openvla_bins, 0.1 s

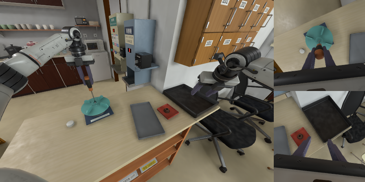R 362 14 520, 11 45 89, 97 13 -19, 66. L -304 -53 573, 0 83 56, 97 -14 19, 28. Base. Camera 531, 0 -83 -56

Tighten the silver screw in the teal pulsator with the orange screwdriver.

128 128 128 128 128 128 132 128 128 128 128 95 106 37 128 128 128
